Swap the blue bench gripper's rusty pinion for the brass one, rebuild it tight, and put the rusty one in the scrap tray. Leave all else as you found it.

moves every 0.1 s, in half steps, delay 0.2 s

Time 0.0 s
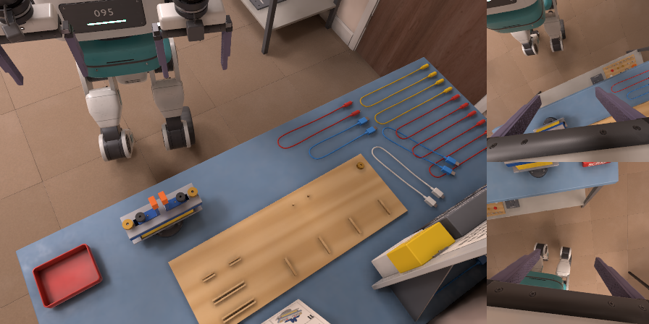C562 R404665386500600500403500475128e334612407 L484663396499600500597501525128e521613459

hold
B504500501
B514500504
B528500507
B540500510
B550501513
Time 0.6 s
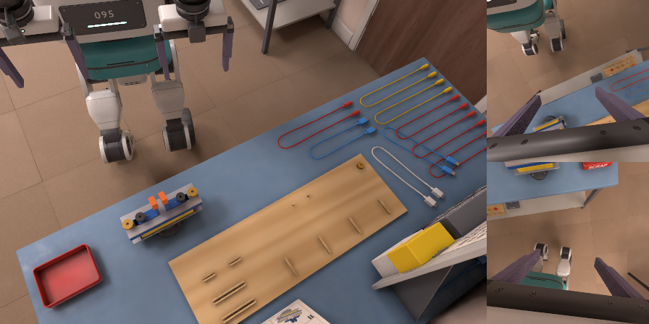C562 R406665383500600500403500474128e335612404 L486662393500600499597501525128e522613457

B556501515
B559501515
B558501515
B554501514
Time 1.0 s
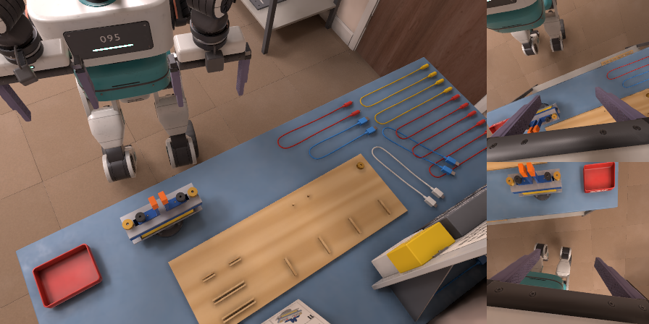C562 R416665360500600500404500471128e343612381 L496663373500600500596501529128e528613441

B547500512
B538500510
B525500507
B512500503
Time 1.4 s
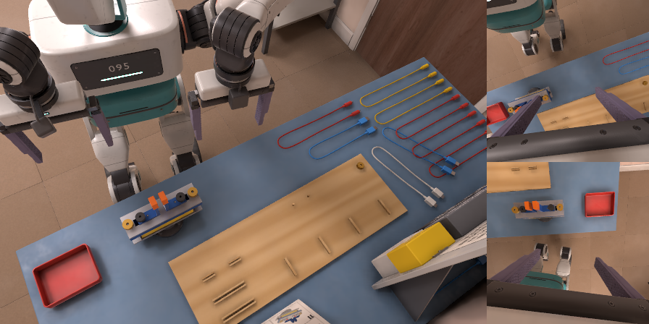C562 R427665338500600500406500467128e354612355 L506663354499600500594501533128e536613423

hold
hold
hold
hold
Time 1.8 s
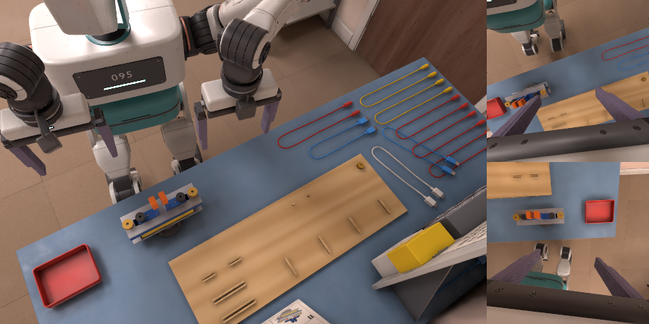C562 R430665333500600500406500466128e357612347 L509663351499600500594501534128e539613417

hold
hold
R511504489502524500486 L489504493502476502489
R522510476506548501463 L478510486504450502471
R530516463508568501500e540492496 L470516479504430504500
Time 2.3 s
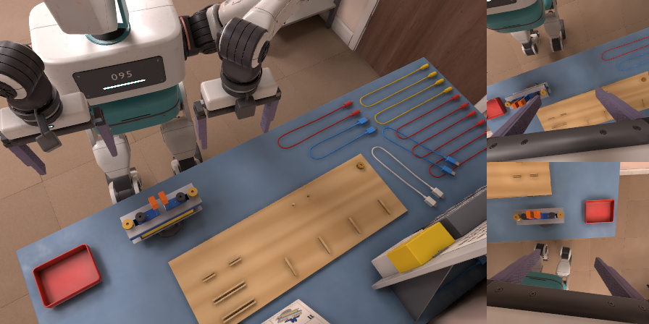C562 R430665333500600500405500468128e357612347 L508663351499600500593501537128e539613417

R538518456510580499460e542492498 L463518476505418506460e479492474
R540518456510586497460e540496496 L459516476505412506467e487502471
R541520453508588497460e538500494 L459518474505410508470e487502475
R541518453508586495469e531502493 L459518472501410508500e494504481
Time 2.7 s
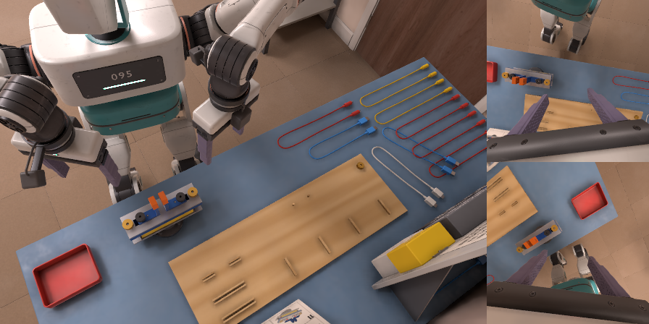C562 R437668325502600507403500523085e365610346 L501666346496600503559500581082e534611413

R540516456505580493479e520512484 L461518472501410508483e497504486
R532512464503564494500e510514483 L461518472499410508500e497504488
R523508473503546494500e507506493 L463516472499416508492
R513504487502524496500e504500500 L470512479497432506500e496500496
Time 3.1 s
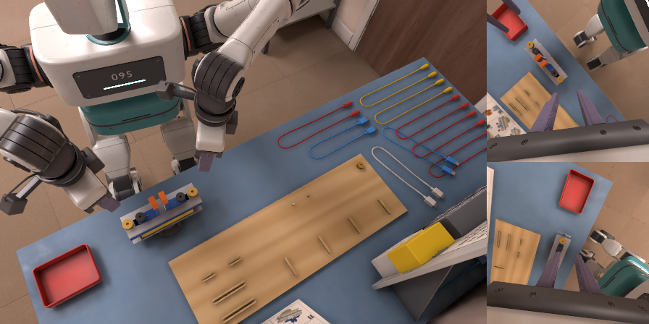C562 R446672315510599509435499576036e373611344 L492670340489599499493500600045e532611408

R502502496498508500500e500498500 L478508486496452504500e502502498
R500500500e498498500 L491504491498476504500e502500500
Re498500500
L500500500500498500500
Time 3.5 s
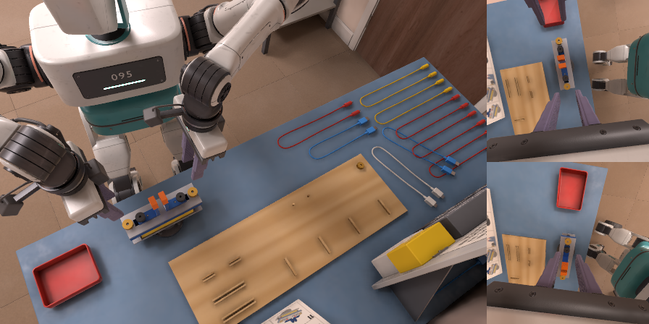C562 R448673312513599508449500586036e374612343 L486673335487599492449500586036e531611406

hold
hold
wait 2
R500534500502526500500e485510492 L500534498500528500500
R500570500502554500500e475512489 L499570494500556500497
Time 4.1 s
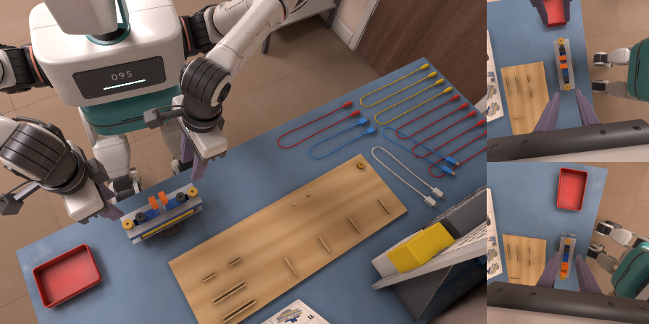C562 R448673312513599508448500586036e374612343 L486673335487599492448500585036e530611406

R500592498500568500500e475514489 L501590492500570500500
R498594500500572500500e481514488 L501592494500572500500
R498576502500556498500e487514487 L502576496500554500500
R500556500500534498500e495512488 L500556496500532500500
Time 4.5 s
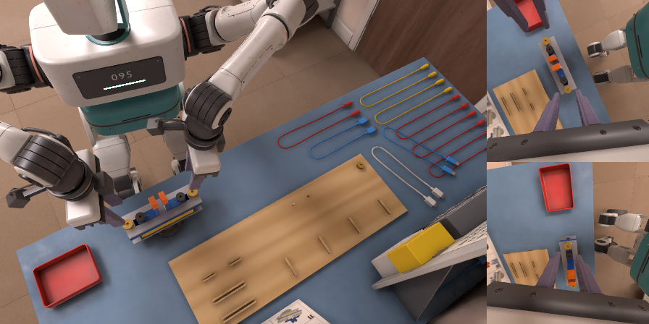C562 R448686312515599503480500598036e370615341 L486686334485599497481500598034e535618400

R500546500500516500500e496516484 L500544498498516500500
R500540500500506500496e496522480 L500542500498508500500
R500528502500512500500e499512488 L502530500500512500497
R500514502500524500492 L500514500500522500494
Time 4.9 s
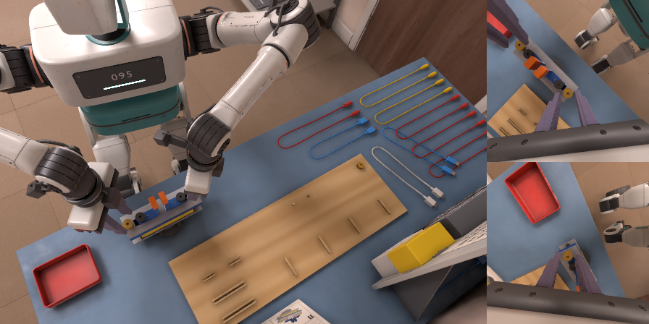C562 R448700312516599499510500599036e368618338 L486700333485599501511500599033e537625395

R500506502500530500500 L500504498500530500500
R500502500500530500485e503494508 L500502498500530500484
R500500498500518500500 L500500500500518500500
R500500502500504500500 L500500498500504500500
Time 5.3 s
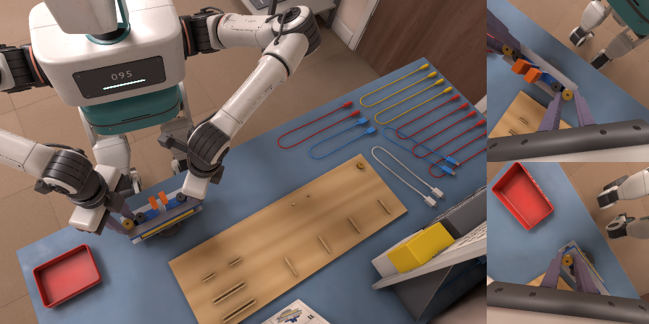C562 R448705313515599496526500597028e369618337 L486704333485599504526500596027e538628392

R500500500500492500500 L500500500500492500500
R500500500500476500500 L500500500500476500500
R500500500500444500500 L500500500500442500500
R500500498500412500500 L500500502500410500500e497466532
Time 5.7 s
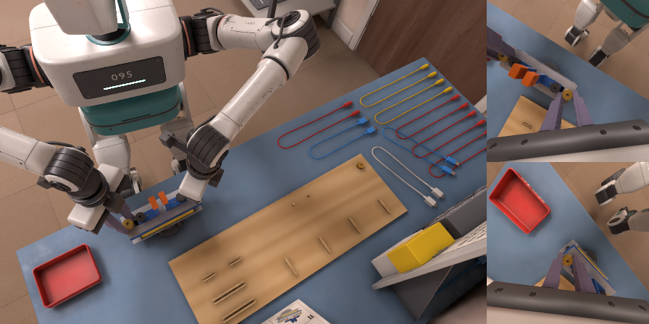C562 R448705312515599495531500595023e369618337 L486704333485599505532500595023e538628392

R500500498500398500500 L498500502498398500500
R502500498500402500500 L498500502498404500500
R500502498500440500500 L498500500500442500500
R500502500 L500500500500480500500
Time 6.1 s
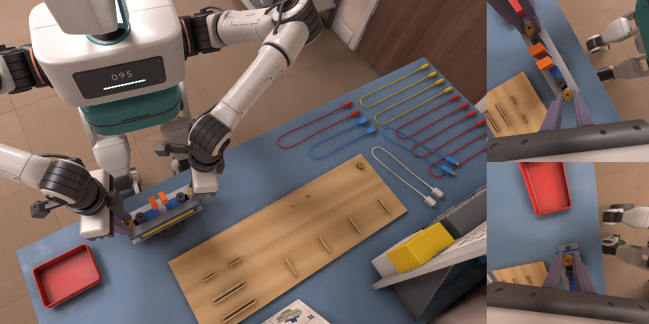C562 R448705312515599504473500596023e367627331 L486704334485599496473500596023e537622398

hold
hold
R500502500500500500510 L500500498500500500510
R500502500500500500503 L500500498500500500503
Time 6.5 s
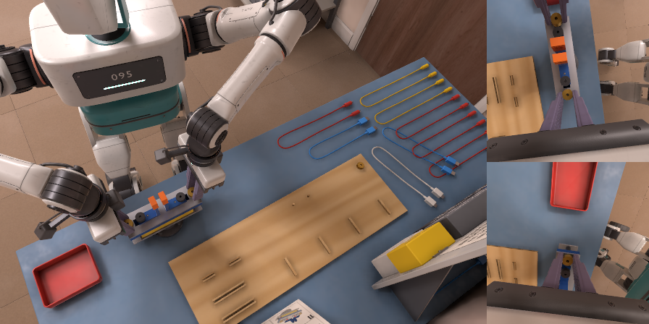C562 R448705312513599508449500586023e368630328 L486704334487599492449500586023e536619400

R502502502 L502500500
R511502513 L511502511
R522500520e517490504 L522500520
R521498512e518492502 L528500515e524512514
R512498495e510500499 L521500504e514516497
R479498476e484506498 L482500478
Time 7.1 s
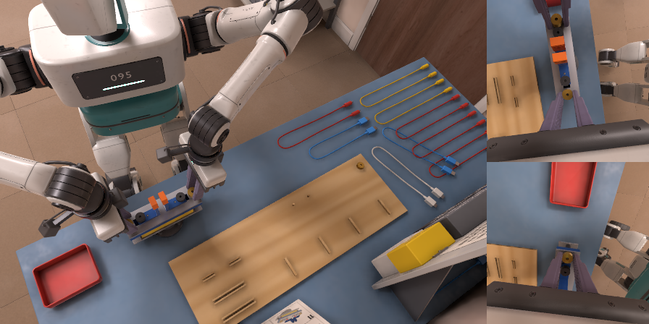C562 R450705313513599508449500586026e370629329 L487704335486599491449501586022e538620402

R450500467e460510498 L451502469
R458500478500500498500e462506502 L456500479
R484502502e482498504 L484500502
R523498524e516492502 L523500526
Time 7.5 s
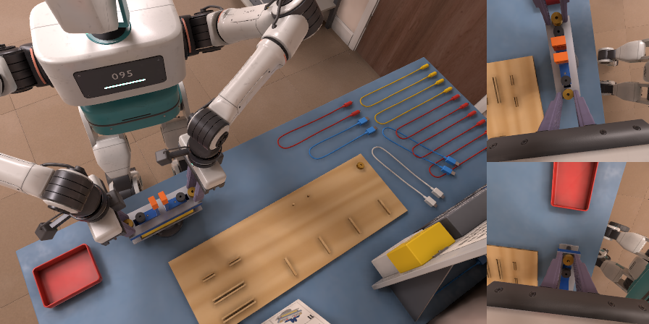C562 R447704311513599508448500586026e367630329 L485704333487599492449500586026e536621397

R548498531e540490502 L548500533
R542498522 L540500520
R516500500 L516500498
R477500476 L477500476
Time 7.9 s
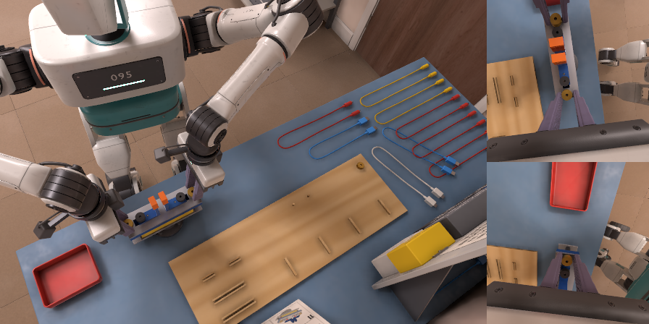C562 R450705313514599508449500586026e369629329 L487704335487599491448501586026e539621401

R452500467 L452500469
R460500478 L460500478
R482500502 L484500502498500500500
R521500526 L521500526
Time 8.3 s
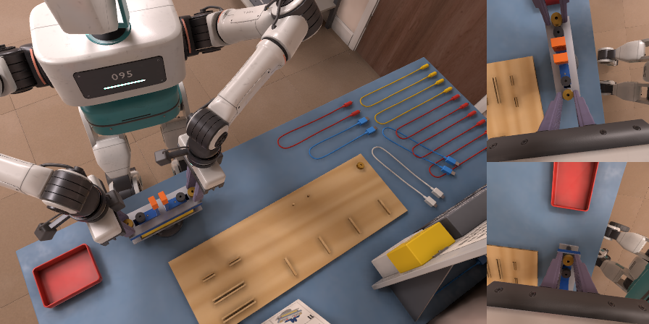C562 R447704311514599508448500586026e367630329 L485704333487599493449500586026e536621397

R549498531 L548500531
R542500522 L542500522
R516500500 L518498496e502500504
R477500474e486500499 L477500474e475492474
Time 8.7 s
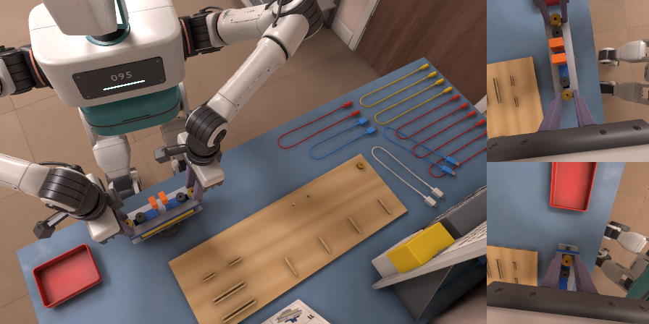C562 R450705313514599508449500586026e369629329 L487704335487599492449501586026e539622401

R452500467e464502502 L450500467
R460500480 L458500478
R482502502 L484500502
R523500524 L523500524
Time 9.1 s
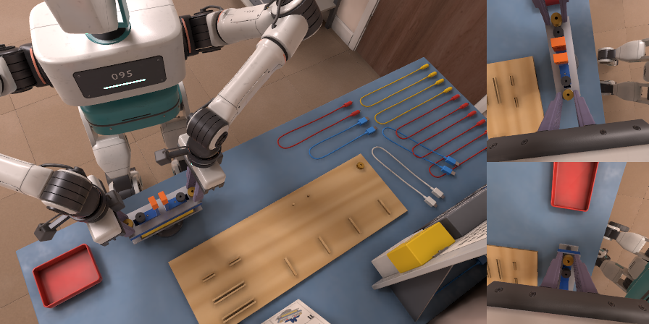C562 R447704311514599508448500586026e367630329 L485704333487599492449500586026e536621397

R549498531 L548500533
R542498522 L542500520
R516498500 L518500498
R477500476 L477500474
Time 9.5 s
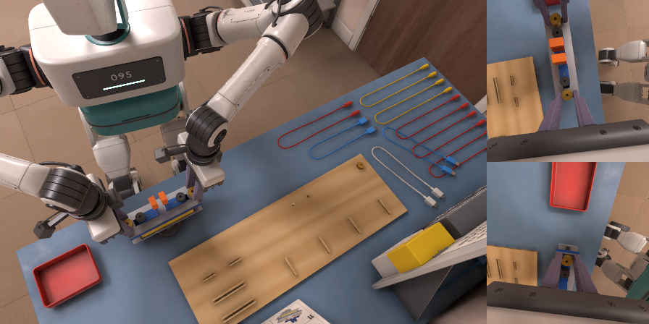C562 R450705313514599507449501586026e369629329 L487704335487599491449501586026e539621401

R452502467 L450500467
R460500478 L458498478
R484502504 L484500502e490490501
R523500526e517488506 L523500526e517494528
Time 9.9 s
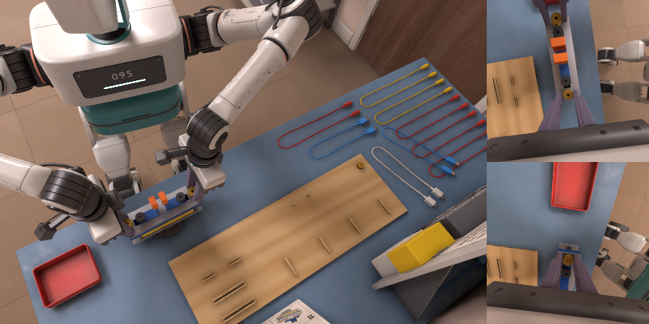C562 R447704310514599508448500586026e367630328 L485704333487599493449500586026e536622397

R548498533 L548500533e537504542
R542498522 L540500520e527506527
R516498500 L516500498
R477500474 L477498474
